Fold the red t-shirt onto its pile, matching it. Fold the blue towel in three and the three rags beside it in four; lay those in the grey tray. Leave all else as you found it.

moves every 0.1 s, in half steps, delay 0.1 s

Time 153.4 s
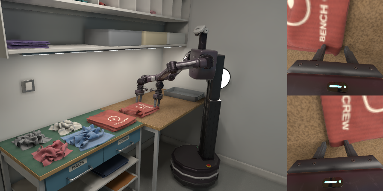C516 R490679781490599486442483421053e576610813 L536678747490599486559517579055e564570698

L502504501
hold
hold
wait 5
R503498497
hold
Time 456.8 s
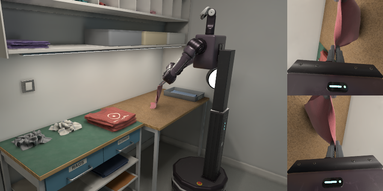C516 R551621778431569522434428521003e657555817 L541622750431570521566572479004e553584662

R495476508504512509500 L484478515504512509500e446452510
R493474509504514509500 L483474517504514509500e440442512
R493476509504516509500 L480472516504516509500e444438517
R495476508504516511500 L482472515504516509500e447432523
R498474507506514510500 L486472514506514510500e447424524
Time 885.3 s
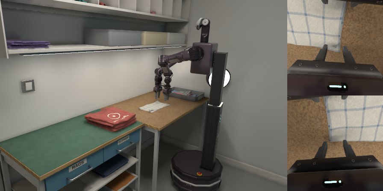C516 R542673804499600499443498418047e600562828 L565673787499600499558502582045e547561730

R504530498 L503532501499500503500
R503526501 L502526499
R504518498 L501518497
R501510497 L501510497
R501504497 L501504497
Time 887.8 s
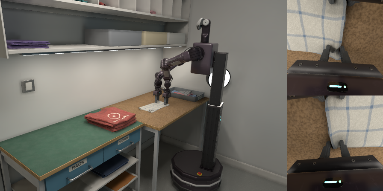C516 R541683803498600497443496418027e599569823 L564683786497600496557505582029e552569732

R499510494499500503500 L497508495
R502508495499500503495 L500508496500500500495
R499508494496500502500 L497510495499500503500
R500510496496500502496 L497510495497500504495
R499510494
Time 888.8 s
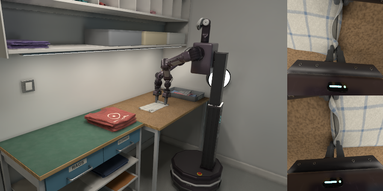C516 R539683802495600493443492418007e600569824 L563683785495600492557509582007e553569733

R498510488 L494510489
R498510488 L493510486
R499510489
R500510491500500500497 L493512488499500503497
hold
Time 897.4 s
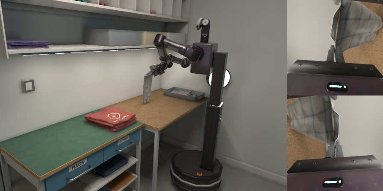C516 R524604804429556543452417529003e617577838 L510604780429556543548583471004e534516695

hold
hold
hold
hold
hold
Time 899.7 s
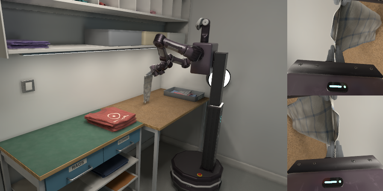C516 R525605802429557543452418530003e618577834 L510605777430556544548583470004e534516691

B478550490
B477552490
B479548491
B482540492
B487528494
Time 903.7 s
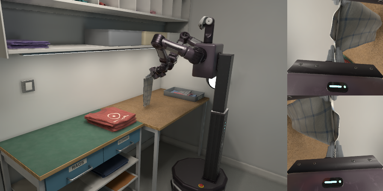C516 R525604769432556547454417532003e599509779 L509604746432556547546583469004e529516659

hold
hold
hold
hold
R500496500501504502500 L498496504501504502500
R497494502501510502500 L489494509501510502500e495504475
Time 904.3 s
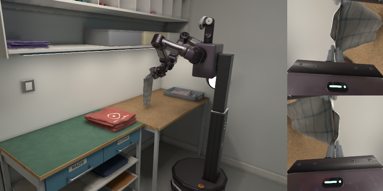C516 R525604769432556547454417532003e599509780 L509604746432556547546583469004e529516659

R491490501502514503500 L479490512501514502500e493506457
R486488499505518504500 L473490514502518503500e494510455
R483488503505522504500 L470486516503522505500e495512452
R482486506505524504500 L469484518505524504500e496514454
R486486504503520505500 L472486519505522504500e495520461
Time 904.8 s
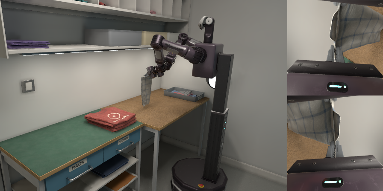C516 R521602770438553558461415536003e594512773 L502602749438553557539585464004e527517649

R490490503502518503500 L477486516503518505500e495524473
R493492504502514503500 L485488514502514503500e497520479
R499494503501508502500 L492492510501510502500e497518490
R503496501501504502500 L498496504e498510497
hold
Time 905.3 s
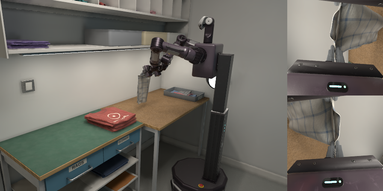C516 R518600771446550567468414539003e590516766 L495600753446550568531587461004e526522641

hold
L503498501
hold
hold
R504498502
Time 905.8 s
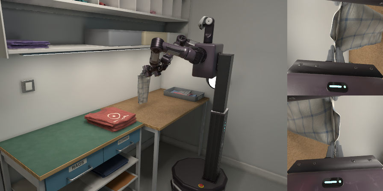C516 R518600771446550568469413539003e590516766 L495600753446550568531587461004e526522640

R505496504 L504498502
hold
hold
hold
hold
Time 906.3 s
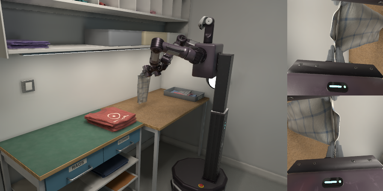C516 R518599771446550568469413539003e590516766 L495600754446550568531587461004e526522641

hold
hold
L504498500e497518490
L505498501e494544478
Le494562471
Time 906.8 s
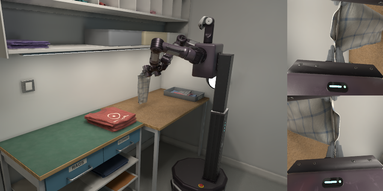C516 R518599771446550568469413539003e590516766 L495600754446550568531587461004e526524640

Le497568472
Le497568476
L503498501e502564480
Le504560484
Le508564486
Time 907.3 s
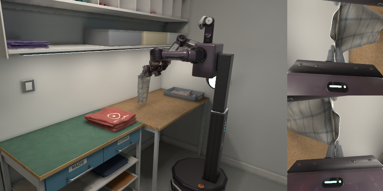C516 R518600771446550568469413539003e590516766 L495600754446550568531586461004e525541632

R503498501 Le510564485
Le512560493
Le513558495
Le517560497
Le520562498
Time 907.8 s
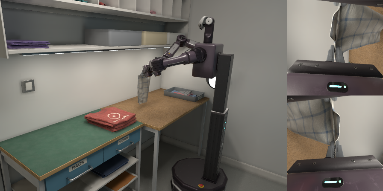C516 R518600771446550568469413539003e590516766 L495600754446550568531586461004e528558628

Le522560501
Le524560504
Le527562507
Le531562512
Le534562514
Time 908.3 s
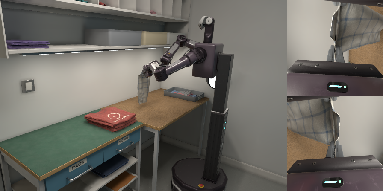C516 R518600771446550568469413539003e590516766 L496600754446550568531586461004e535574628

Le537564520
Le542564524
Le547562528
Le549558531
Le552556536
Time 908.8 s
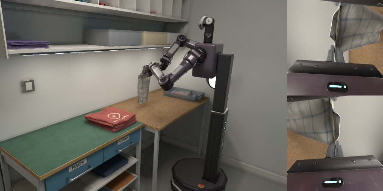C516 R518599771446550568469413539003e590516766 L495600754446550568531586461004e546592633

Le554550540
Le536532530
hold
hold
hold
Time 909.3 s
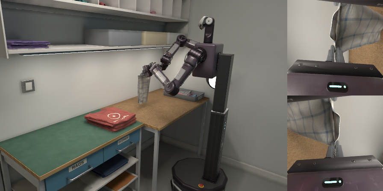C516 R518600771446550568469413539003e590516766 L496600754446550568531587461004e557602639

hold
hold
hold
hold
B501501496
B504505485
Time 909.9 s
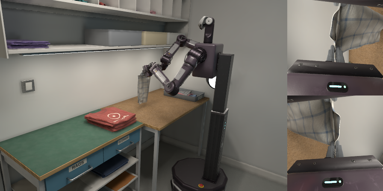C516 R518600771446550568469413539003e590516766 L496600754446550568531587461004e557602639

B508509471
L498500501 B512513457
B515516446
B518518437
B519520431
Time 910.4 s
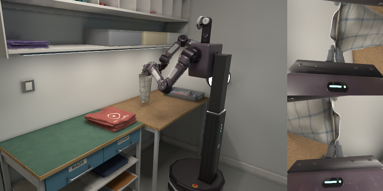C516 R523600787457550575475413543003e593516770 L498600773457550575525587457004e545602649

B520520429
B520520429
B519519434
B517517440
B514515449
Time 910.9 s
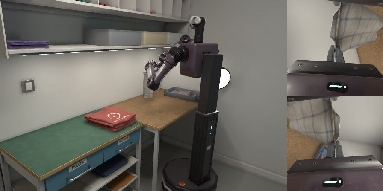C516 R538600813478550584488413548003e602516778 L511600805478550584513587451004e523602673

B510511461
B506507475
B503503489
B501502492
B500503483
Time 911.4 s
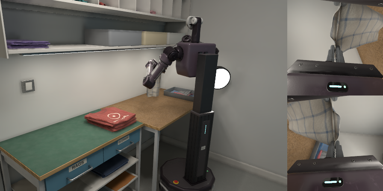C516 R547600821487550586493413549003e607516781 L519600817487550586507587450004e515602687

B500506468
B501508454
B501510443
B502511436
B502512430
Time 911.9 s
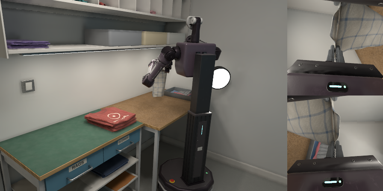C516 R566600829501550587501413550003e616516779 L537600829501550587499587450004e513602699

B502512428
B501512428
B501512432
B501511437
B502509446
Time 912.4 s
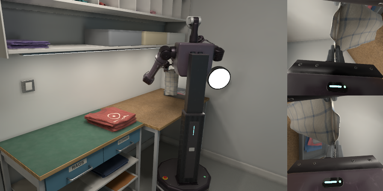C516 R600600834524550583514413548003e635516773 L572600842524550583486587452004e514602724

B501507458
B501505471
B500503484
hold
hold
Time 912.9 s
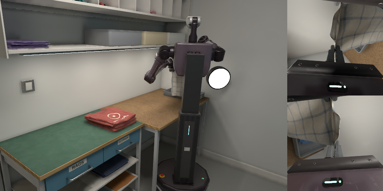C516 R615600834534550580520413546003e644516768 L589600845534550580480587454004e517602737

hold
hold
hold
hold
hold
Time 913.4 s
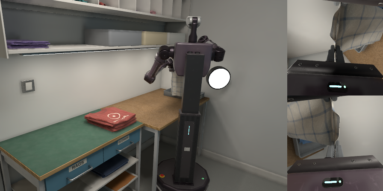C516 R615600834534550580520413546003e644516768 L588600845534550580480587454004e517602736

hold
hold
hold
hold
hold
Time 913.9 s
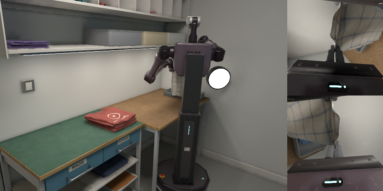C516 R615600834534550580520413546003e644516768 L588600845534550580480587454004e517602736

hold
hold
hold
hold
hold
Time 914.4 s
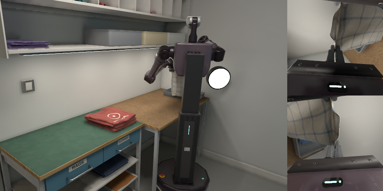C516 R615600834534550580520413546003e644516768 L588600845534550580480587454004e517602736

hold
hold
hold
hold
hold
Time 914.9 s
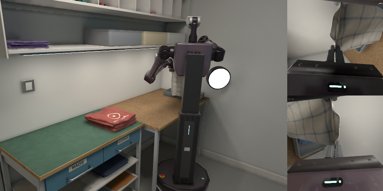C516 R615600834534550580520413546003e644516768 L588600845534550580480587454004e517602736

hold
hold
hold
hold
hold
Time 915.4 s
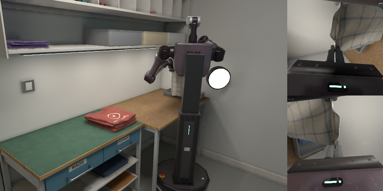C516 R615600834534550580520413546003e644516768 L588600845534550580480587454004e517602736

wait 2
R500506498500502500500 L500506500500502500500
R496516500500504500500 L496514504500504500500
R490524504500504500500 L490526508500506500500
R488532507500506500500 L491532512500506500500
R494534510500508502500 L499534518502506500500
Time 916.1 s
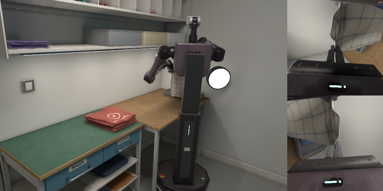C516 R613604835537550579521413545003e641519768 L587604847537550578479587455004e516602736

R505534516500508502500 L509534524502508502500
R517530521500508500500 L519530529500508502500
R523528523500508500500 L527526531500508500500
R527528525500506502500 L529526531500508500500
R525528525500506502500e513544511 L527528531500508500500
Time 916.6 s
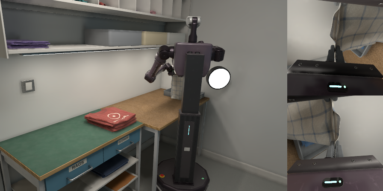C516 R615613841542550575524413544003e637528769 L591613855542550576476587457004e518601739

R523528523500508500500e516554509 L527528529500508500500
R523530521502506500500e510550508 L525530527500506500500
R523532523502506500500e510550506 L525530529502506500500
R523532523500506500500e508548502 L525532529502506500500
R525532523500506500500e508544502 L525532527500506502500
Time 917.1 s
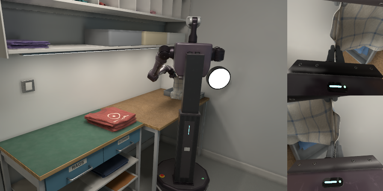C516 R621622849547550573527413542003e641540771 L598622864548549573473587458004e525599746

R523532523500504502500e508544498 L525532527500504502500
R523532523e510540498 L525532527500502500500
R523534523502502500500e506542496 L525534525500502500500
R521530521502502500500e508540496 L521530521
R519524515e506536494 L517522517
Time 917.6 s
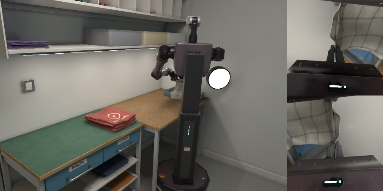C516 R628632856550550571528413541003e643552771 L604632872550550571471587459004e534596753

R514516509e504524496 L513516511
R510510506e500516496 L510508506500502500500
Re498512496 L504504500
hold
hold
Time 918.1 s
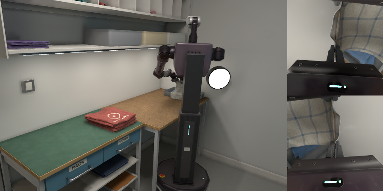C516 R630636859550550571529413541003e645557770 L607636875550550570471587459004e539593757

hold
hold
hold
B502499500
B509495500
B519490501
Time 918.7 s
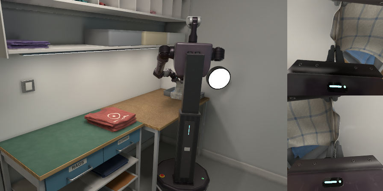C516 R630635859550550571529413540003e645557770 L607635875550550571471587459004e539593757

B528486501
B534484501
B537482501
B536482501
B531485501
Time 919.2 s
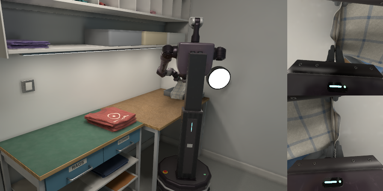C516 R639636877550550571529413541003e653557785 L616636893550550570471586459004e548593772

R500492490 B523489500
B514493500
hold
hold
hold
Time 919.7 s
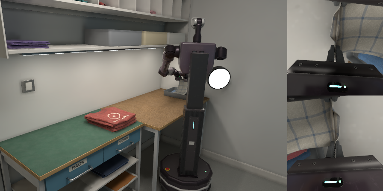C516 R644636885549550571529413541003e660556797 L621636901550550571471586459004e553594782

hold
hold
hold
hold
hold
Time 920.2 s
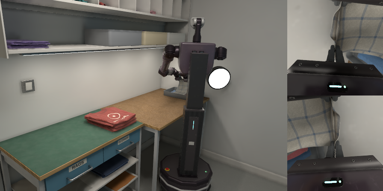C516 R644636885549550571529413541003e659557796 L621636901550550571471587459004e553593782

hold
hold
hold
hold
hold
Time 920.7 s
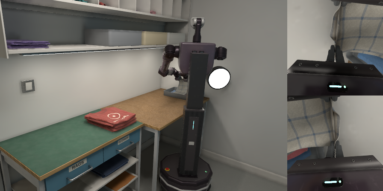C516 R644636885549550571528413541003e659557796 L620636901550550571471587459004e553593782

hold
R504498498 L504496500
R508498502 L508498502
R514500505 L512500506
R516500509 L514502509
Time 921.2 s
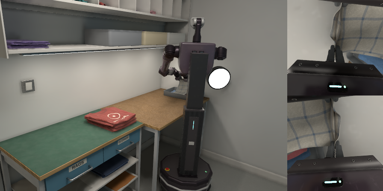C516 R644636885549550571528413541003e659557796 L622636902550550571471587459004e554593783

R518500511500502500500 L519500513
R520500511 L521498513500502500500
R518500509500502502500 L516498511
R516498507 L514498507
R512498504e502510498 L510498504
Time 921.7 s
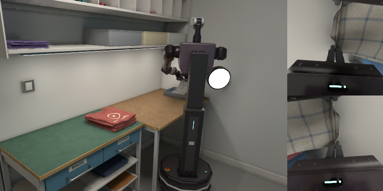C516 R649636889550550570529413541003e660557796 L626636906551550570471587459004e560588787

R508498502e502516496 L506498502
hold
hold
R502498494500500500500
hold
hold
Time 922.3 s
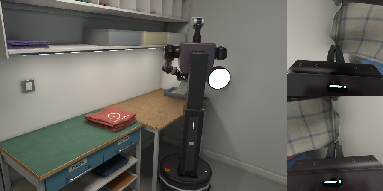C516 R650637890550550570529413541003e662558796 L627637907551550570471587459004e563586789

hold
L500496494
hold
R500496494 L498496494
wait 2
R504498496
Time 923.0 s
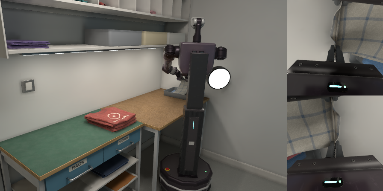C516 R650636890550550570529413541003e662558796 L627637907551550570471587459004e562586789

hold
R502496496 L502494496
R504492496 L502490496
R504488498 L502486498
R506484500 L502484498
R506480500 L504480498
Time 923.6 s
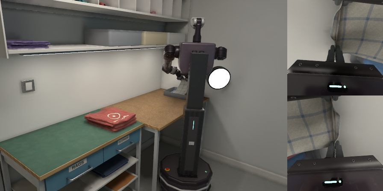C516 R651635890550550570529413541003e662557796 L628635907551550570471587459004e562586789

R506478500 L504478498
R506478500 L504478500
R506480498 L504480500
R504484498 L504482498
R504488498 L502486498
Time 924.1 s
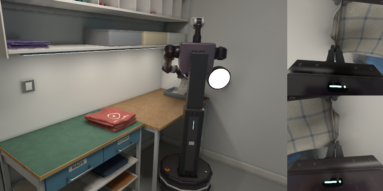C516 R652630891550550570529413541003e665554797 L629630908551550570471587459004e562585789

hold
L500496496
hold
hold
hold
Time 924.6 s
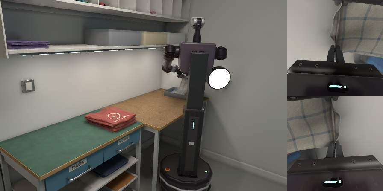C516 R652629891550550570529413541003e665553798 L629629908551550570471587459004e562585790

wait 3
R502492496 L500492496
R504488496 L502488494
R506482496 L502484494
R506478496 L504480492
R506474496 L504476492
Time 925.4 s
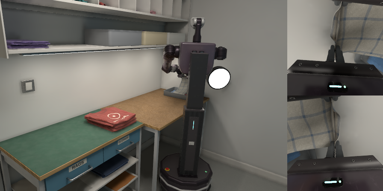C516 R652627891550550570529414541003e667552798 L629627908551550570471587459004e561585789

R506474496 L504474492
R506476496 L504476494
R506478496 L504480494
R506484496 L504484494
R504490496 L502490494
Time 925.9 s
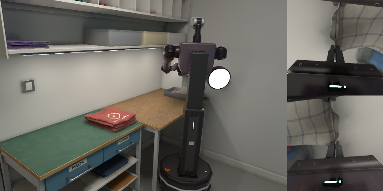C516 R654621891550550570529413541003e670548799 L630622907551550570471587459004e560585789

L502494496
R500496496
hold
hold
hold
hold
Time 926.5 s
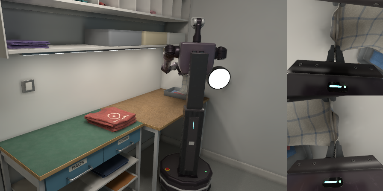C516 R654620891550550570529413541003e670548799 L631621907551550570471587459004e560585789

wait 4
R498494492 L496494490
R493490486 L491488484
R489484478500498500500 L485484479500498502500
R485482473500496500500 L481480473500496500500
R483478471500496500500 L481478469500496500500
